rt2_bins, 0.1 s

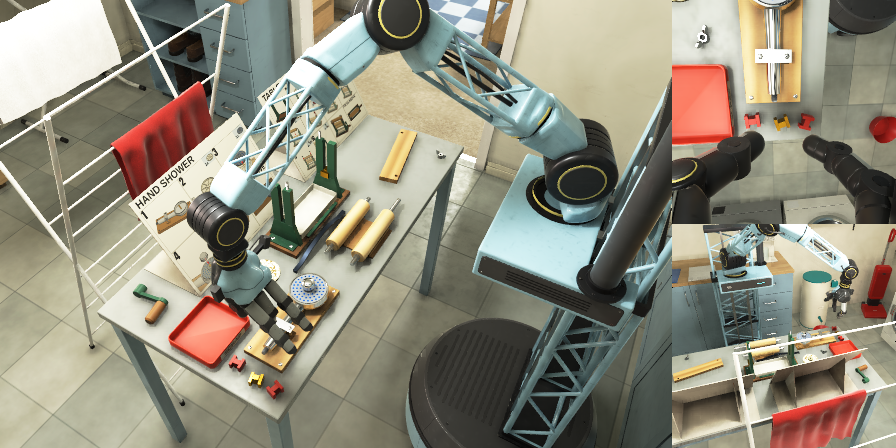R 537 529 198, -12 -3 -99, -99 7 11, 36, tips 0 -31 176, 30 119 162, 0 29 178, -30 125 157. Camera 64 1009 1160, 34 -60 -73, -87 -49 0

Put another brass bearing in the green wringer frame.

0 125 137 112 129 127 142 194 128 128 128 128 128 128 128 128 128 128 128 128
